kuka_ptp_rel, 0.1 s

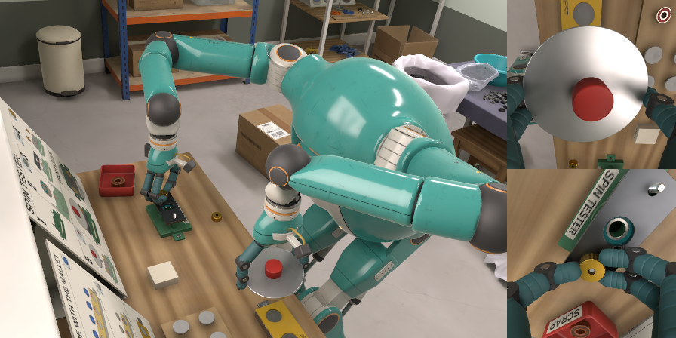R joints 114 60 -74 112 91 -88 38, 484 -111 41, 1 0 -100, 78 62 1, 15, tips 0 -18 129, 12 15 131, -12 15 131. L joints 149 97 -106 129 -72 83 58, 414 273 128, 0 0 -100, 100 0 0, 93, tips 0 58 145, 12 -54 147, -12 -51 147. Torso joints 296. Base. Camera 805 803 797, -43 -70 -56, -88 46 10

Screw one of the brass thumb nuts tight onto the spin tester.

R: PTP_REL {A1 0.21, A2 0.00, A3 -0.48, A4 0.13, A5 -0.12, A6 0.50, A7 12.92}
R: GRIP(0.6)
L: PTP_REL {A1 -0.13, A2 -0.03, A3 -0.09, A4 0.01, A5 -0.10, A6 -0.15, A7 -0.01}
L: GRIP(77.9)
SET_torso({t1 0.9})
